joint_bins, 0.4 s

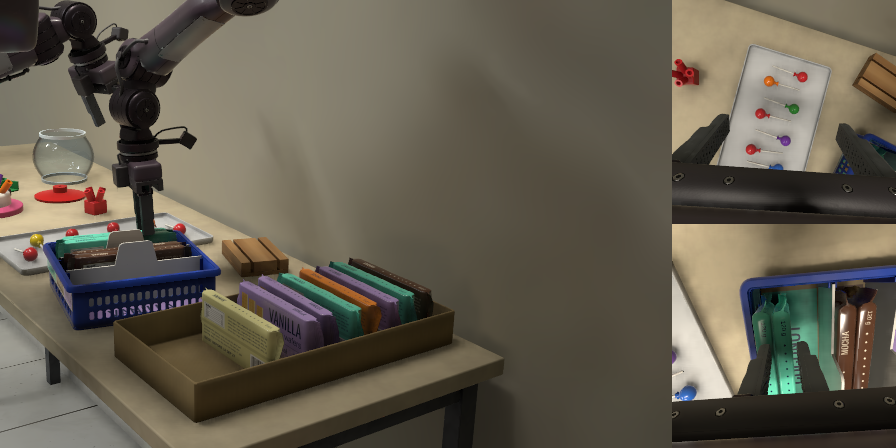R joints 79 15 -121 101 -60 -20 17, 353 -48 100, 6 -3 -100, -38 -93 0, 26. L joints -9 1 -9 125 -1 -93 10, 450 162 241, 37 -7 -93, -2 -100 6, 110. Torso joints 856. Base. Camera -587 -1284 564, 73 62 -28, 66 -75 4

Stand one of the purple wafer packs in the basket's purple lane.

140 153 137 152 119 140 136 56 128 129 127 128 128 128 129 255 128 128 128 128
